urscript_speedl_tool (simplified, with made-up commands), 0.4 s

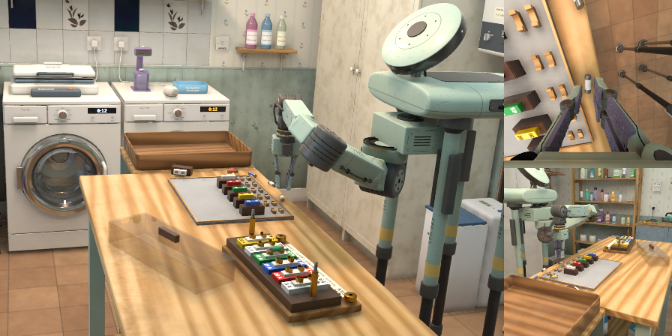R 137 651 2052, 0 100 -1, 100 0 6, 19. Base. Camera 708, 2 28 96, 100 -6 0

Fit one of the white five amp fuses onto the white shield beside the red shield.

speedl(in_tool([0.003, 0.000, 0.017, 0.00, 0.00, 0.00]), a=5)
rq_move(215)
set_base([0.000, 0.000, 0.000])
